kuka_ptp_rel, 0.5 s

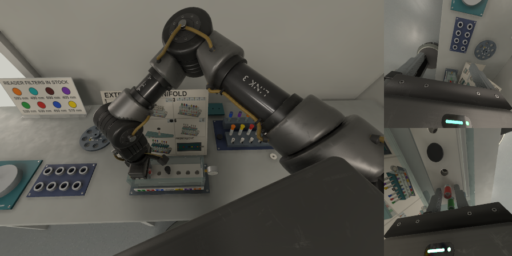R joints 103 -13 -116 105 -59 5 136, 381 51 84, 0 -1 -100, -94 34 0, 30. L joints 156 49 -139 112 -83 38 -155, 420 420 380, -1 0 -100, 92 -39 0, 110. Torso joints 777. Base. Head -21 52. Camera 120 -27 626, 57 -22 -79, -36 -93 0

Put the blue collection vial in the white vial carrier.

R: PTP_REL {A1 6.75, A2 3.07, A3 4.62, A4 4.55, A5 -1.42, A6 5.23, A7 1.97}
L: PTP_REL {A1 -0.12, A2 0.08, A3 0.06, A4 0.24, A5 0.15, A6 -0.16, A7 0.28}
SET_torso({t1 1.6})
